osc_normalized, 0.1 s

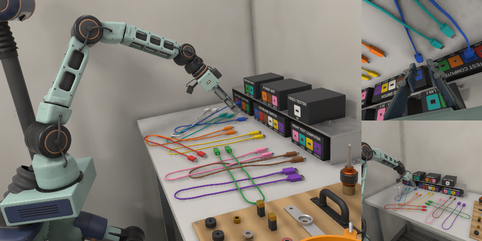R 653 259 56, 59 -2 -81, 4 100 0, 28. Base. Camera 464 -976 444, -2 95 -32, 99 -3 -14

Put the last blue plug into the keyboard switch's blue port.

[0.000, 0.000, 0.000, 0.000, 0.000, 0.000, 0.60, 0.000, 0.000, 0.000]
